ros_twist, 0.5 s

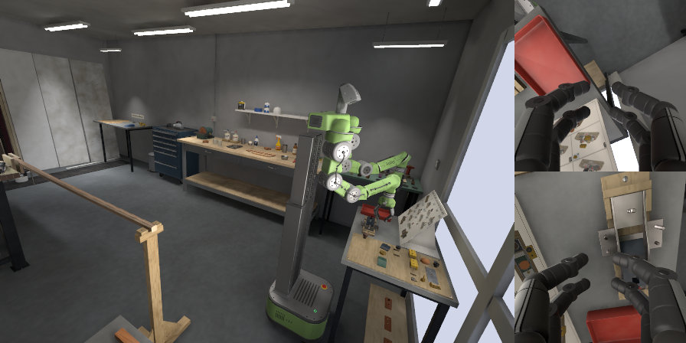R 394 123 85, 0 1 -100, -99 16 0, 28, tips 19 -22 147, 18 22 146, -18 22 147, -18 -22 147. L 441 475 176, 0 0 -100, 54 84 -1, 26, tips 18 21 146, 18 -21 147, -18 -21 147, -18 21 147. Base. Camera 278 -1432 766, -44 84 -32, 87 49 8

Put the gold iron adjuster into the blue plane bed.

right_twist: {linear: {x: 0.112, y: -0.205, z: -0.014}, angular: {x: -0.01, y: 0.01, z: -0.35}}
right_gripper: {position: 0.028}
right_thumb: {thumb_x: 0.000, thumb_y: 0.000, thumb_z: 0.000}
right_index: {index_x: 0.000, index_y: 0.000, index_z: 0.000}
right_middle: {middle_x: 0.000, middle_y: 0.000, middle_z: 0.000}
right_ring: {ring_x: 0.000, ring_y: 0.000, ring_z: 0.000}
left_twist: {linear: {x: 0.000, y: 0.000, z: 0.000}, angular: {x: 0.00, y: 0.00, z: 0.00}}
left_gripper: {position: 0.026}
left_thumb: {thumb_x: 0.000, thumb_y: 0.000, thumb_z: 0.000}
left_index: {index_x: 0.000, index_y: 0.000, index_z: 0.000}
left_middle: {middle_x: 0.000, middle_y: 0.000, middle_z: 0.000}
left_ring: {ring_x: 0.000, ring_y: 0.000, ring_z: 0.000}
cmd_vel: {linear: {x: 0.000, y: 0.000}, angular: {z: 0.000}}
